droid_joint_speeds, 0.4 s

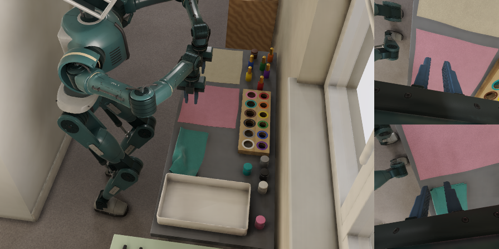R joints 100 32 -101 103 -83 83 -20, 443 -102 123, 1 0 -100, 100 0 1, 28. L joints 95 30 -95 100 94 -87 -20, 449 93 121, 1 1 -100, 100 0 1, 23. Torso joints 364. Base. Camera 625 -1363 1399, -10 66 -75, 99 16 0

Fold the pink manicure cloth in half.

[-0.13, -0.11, -0.05, -0.27, -0.08, -0.08, -0.15, 0.60, -0.12, -0.06, -0.05, -0.23, -0.10, 0.09, -0.16, 0.60, 0.000, 0.000, 0.000, 0.000]
